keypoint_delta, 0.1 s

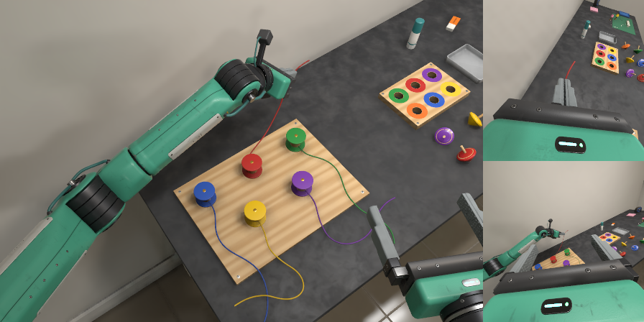R 201 491 238, -15 13 98, 99 5 15, 110. L 80 744 730, 57 54 62, 74 0 -68, 1. Camera 1712, -4 84 55, 100 5 0

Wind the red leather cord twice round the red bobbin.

R500500500500500500500500500 L539500464505500492513500488
